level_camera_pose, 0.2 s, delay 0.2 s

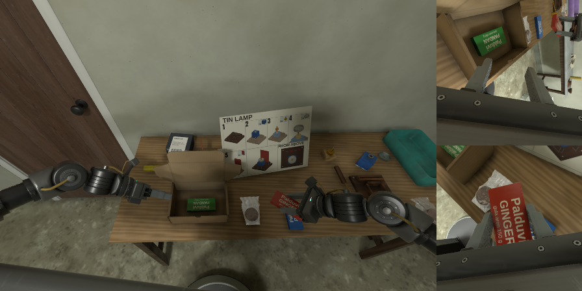R 253 678 293, -53 76 38, 58 0 81, 55. L -190 640 306, 80 60 7, 55 -68 -48, 56. Base. Head 6 50. Camera 810, 0 77 64, 100 0 0
R563669323447576538558500581055 L453660326580560507555432452056 B500500500 E500500

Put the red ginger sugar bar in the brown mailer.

R540662312445575536555500584051 L438654329583554513547418533048 E499500
